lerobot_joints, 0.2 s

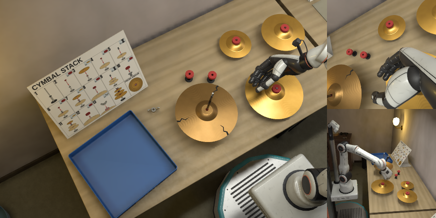R joints 31 -4 114 14 83 -11, 506 -35 153, -6 84 -54, 69 -36 -63, 45, tips 21 32 177, 30 98 178, 6 99 178, -17 99 172, -39 102 155. Torso joints 341. Camera 253 585 1335, 29 -20 -94, -55 -83 0
{"j1.pos": 30.8, "j2.pos": -4.5, "j3.pos": 113.7, "j4.pos": 14.1, "j5.pos": 82.9, "j6.pos": -11.1, "grip.pos": 33, "thumb_x.pos": 21.1, "thumb_y.pos": 32.5, "thumb_z.pos": 176.7, "index_x.pos": 29.9, "index_y.pos": 98.5, "index_z.pos": 178.2, "middle_x.pos": 5.8, "middle_y.pos": 99.4, "middle_z.pos": 177.9, "ring_x.pos": -17.4, "ring_y.pos": 99.4, "ring_z.pos": 172.4, "little_x.pos": -39.0, "little_y.pos": 102.2, "little_z.pos": 155.1, "t1.pos": 341.0}

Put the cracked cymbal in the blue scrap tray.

{"j1.pos": 29.6, "j2.pos": -4.4, "j3.pos": 113.9, "j4.pos": 13.4, "j5.pos": 84.5, "j6.pos": -2.0, "grip.pos": 31, "thumb_x.pos": 21.1, "thumb_y.pos": 34.5, "thumb_z.pos": 176.7, "index_x.pos": 29.9, "index_y.pos": 97.5, "index_z.pos": 178.2, "middle_x.pos": 5.8, "middle_y.pos": 98.4, "middle_z.pos": 177.8, "ring_x.pos": -17.4, "ring_y.pos": 99.7, "ring_z.pos": 172.5, "little_x.pos": -38.9, "little_y.pos": 101.6, "little_z.pos": 155.1, "t1.pos": 341.0}
